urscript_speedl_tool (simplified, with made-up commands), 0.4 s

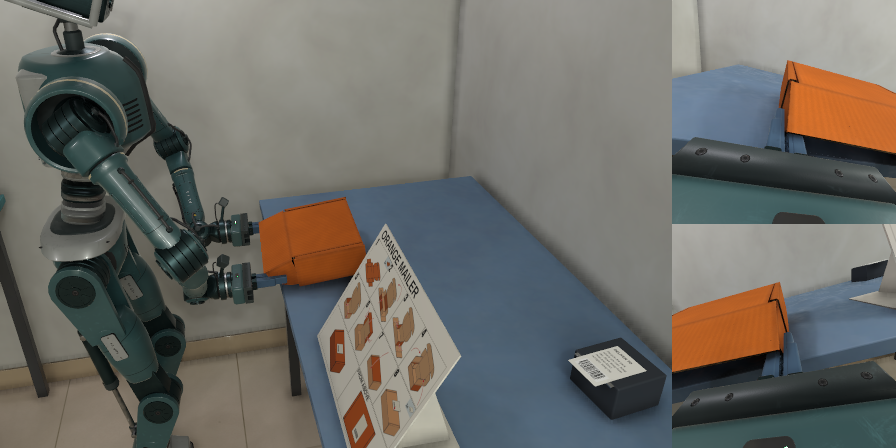R -151 841 1303, 99 -4 15, 15 2 -99, 2. L -191 835 1566, 99 -3 15, 15 -1 -99, 2. Base. Camera 1649, -1 47 88, 100 2 0

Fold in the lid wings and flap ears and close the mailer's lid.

right: speedl(in_tool([0.000, 0.000, 0.000, 0.00, 0.00, 0.00]), a=5)
right: rq_move(254)
left: speedl(in_tool([0.000, 0.000, 0.000, 0.01, 0.01, -0.01]), a=5)
left: rq_move(218)
set_base([0.000, 0.000, 0.000])
